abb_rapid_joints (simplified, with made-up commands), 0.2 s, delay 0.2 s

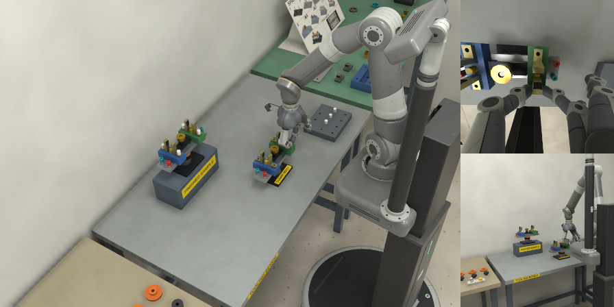R joints 22 9 27 133 -21 45 83, 431 16 138, 0 -3 -100, 13 -99 3, 15, tips 0 -21 174, 30 99 175, 0 18 178, -30 95 176. Torso joints 783. Base. Camera -395 1237 1494, 49 -53 -69, -77 -64 -6
MoveAbsJ [22.1,9.2,27.2,133.0,-21.0,45.4,82.7], v10, fine, tool0;
g_MoveTo 15.2;
Set_thumb [0.0,-20.8,174.3];
Set_index [30.3,98.9,175.1];
Set_middle [0.0,17.6,177.7];
Set_ring [-30.3,94.9,175.9];
Set_torso [783.2];
Set_base [0.0,0.0,0.0];

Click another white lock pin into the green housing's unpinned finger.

MoveAbsJ [23.0,4.7,27.5,131.3,-19.1,52.0,77.1], v150, fine, tool0;
g_MoveTo 20.3;
Set_thumb [0.0,-23.2,175.2];
Set_index [30.3,119.2,161.4];
Set_middle [0.0,20.7,177.8];
Set_ring [-30.3,113.5,165.2];
Set_base [-0.1,0.0,0.0];
